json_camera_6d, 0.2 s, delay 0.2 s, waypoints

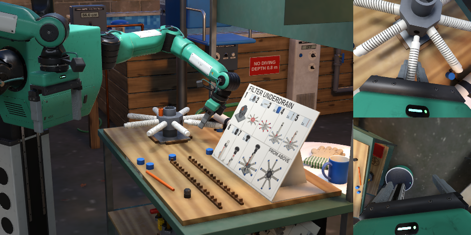R -274 7 1205, 0 96 28, -55 24 -80, 110. L 105 27 2064, -44 79 43, 39 -26 88, 22. Base. Camera 698, -1 -96 -28
{"right": {"position": [-0.274, 0.007, 1.205], "rotation": [0.833, 0.152, -0.532, -0.553, 0.237, -0.799], "gripper": 0.110}, "left": {"position": [0.105, 0.027, 2.064], "rotation": [-0.810, -0.553, 0.196, 0.391, -0.261, 0.883], "gripper": 0.022}, "base": [0.000, 0.000, 0.000]}

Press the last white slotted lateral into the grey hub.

{"right": {"position": [-0.274, 0.008, 1.204], "rotation": [0.833, 0.151, -0.532, -0.553, 0.237, -0.799], "gripper": 0.110}, "left": {"position": [0.098, 0.028, 2.063], "rotation": [-0.812, -0.552, 0.190, 0.386, -0.262, 0.885], "gripper": 0.000}, "base": [0.000, 0.000, 0.000]}
